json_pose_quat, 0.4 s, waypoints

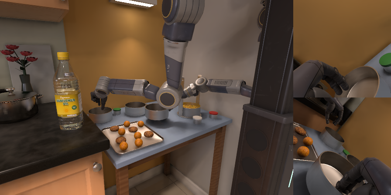R 437 56 83, 21 31 -93, 52 77 37, 0, tips 15 40 123, 23 51 126, 7 52 125, -10 40 61, -21 40 55. L 544 430 112, 37 4 -93, -92 -10 -38, 25, tips 15 -27 124, 24 -67 125, 6 -67 125, -10 -40 66, -22 -39 60. Base. Camera -395 501 403, 91 -33 -26, -35 -94 0
{"right": {"position": [0.437, 0.056, 0.083], "rotation": [0.056, 0.290, 0.938, 0.182], "gripper": 0.000, "thumb": [0.015, 0.040, 0.123], "index": [0.023, 0.051, 0.126], "middle": [0.007, 0.052, 0.125], "ring": [-0.010, 0.040, 0.061], "little": [-0.021, 0.040, 0.055]}, "left": {"position": [0.544, 0.430, 0.112], "rotation": [0.142, -0.730, 0.656, -0.128], "gripper": 0.025, "thumb": [0.015, -0.027, 0.124], "index": [0.024, -0.067, 0.125], "middle": [0.006, -0.067, 0.125], "ring": [-0.010, -0.040, 0.066], "little": [-0.022, -0.039, 0.060]}, "base": [0.000, 0.000, 0.000]}

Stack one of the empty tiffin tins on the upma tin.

{"right": {"position": [0.452, 0.053, 0.154], "rotation": [0.083, 0.414, 0.890, 0.174], "thumb": [0.024, 0.086, 0.089], "index": [0.016, 0.024, 0.109], "middle": [0.003, 0.026, 0.107], "ring": [-0.010, 0.041, 0.057], "little": [-0.021, 0.041, 0.053]}, "left": {"position": [0.543, 0.430, 0.112], "little": [-0.021, -0.039, 0.060]}}
